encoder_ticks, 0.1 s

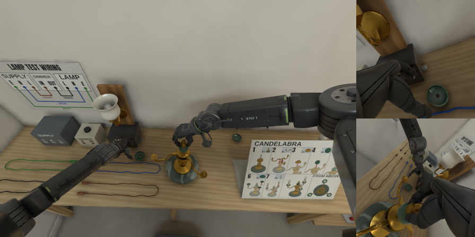R joints 90 27 -119 98 -83 27 164, 466 3 1042, -2 -2 -100, 17 98 -2, 18, tips 13 20 104, 20 49 105, 8 52 105, -9 36 47, -18 35 42. L joints 15 44 -42 87 22 -36 64, 514 267 881, 8 -30 -95, -96 -27 1, 70, tips 12 2 105, 20 -80 105, 5 -80 106, -8 -34 55, -18 -32 50. Torso joints 915. Base. Head 3 49. Camera 134 4 1583, 66 3 -75, 5 -100 0
3071,2355,700,3164,1106,2351,3910,18,13,20,104,20,49,105,8,52,105,-9,36,47,-18,35,42,2216,2553,1569,3034,2297,1638,2772,70,12,2,105,20,-80,105,5,-80,106,-8,-34,55,-18,-32,50,915,0,0,2048,2081,2602

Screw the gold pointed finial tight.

2967,2395,838,3167,997,2451,3941,3,20,52,91,17,37,99,4,33,94,-9,36,47,-18,35,43,2215,2553,1569,3034,2297,1639,2773,69,12,2,105,20,-80,105,5,-80,106,-8,-34,54,-18,-32,49,916,0,0,2048,2080,2602
